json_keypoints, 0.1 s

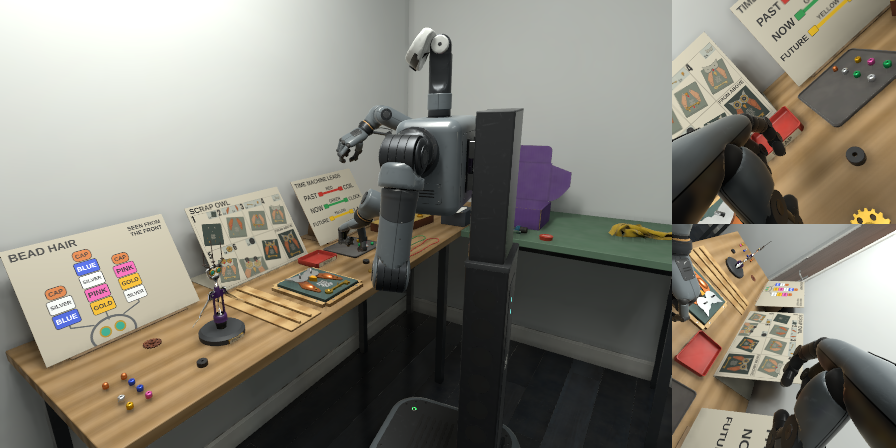R 497 -293 1156, 41 -8 -91, 37 93 9, 14, tips 18 25 107, 26 68 109, 6 43 75, -13 40 66. L 364 -70 881, 4 -1 -100, -96 27 -4, 29, tips 17 -16 108, 27 -78 109, 6 -43 75, -13 -40 67. Base. Camera -272 1169 1378, 47 -84 -28, -88 -48 -4
{"right": {"points": [447.3, -284.4, 1264.4, 490.7, -309.4, 1154.0, 503.3, -277.4, 1157.1], "thumb": [17.6, 24.6, 107.5], "index": [25.9, 67.9, 108.6], "middle": [5.6, 43.3, 74.7], "ring": [-13.1, 40.2, 66.5]}, "left": {"points": [358.8, -69.0, 1000.6, 340.2, -63.7, 879.7, 386.9, -76.7, 881.7], "thumb": [17.1, -15.6, 108.2], "index": [26.8, -77.8, 109.0], "middle": [5.6, -43.5, 74.8], "ring": [-13.1, -40.3, 66.7]}, "base": [0.0, 0.0, 0.000]}

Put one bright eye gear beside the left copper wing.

{"right": {"points": [446.9, -283.9, 1265.0, 490.3, -309.0, 1154.6, 503.0, -276.9, 1157.7], "thumb": [17.6, 24.4, 107.5], "index": [26.4, 67.7, 108.5], "middle": [5.6, 43.7, 74.3], "ring": [-13.2, 40.2, 66.0]}, "left": {"points": [309.8, -82.9, 986.7, 290.5, -76.2, 865.9, 336.4, -92.6, 867.5], "thumb": [17.0, -15.4, 108.2], "index": [26.2, -77.4, 108.9], "middle": [5.6, -43.5, 74.9], "ring": [-13.2, -40.4, 66.5]}}
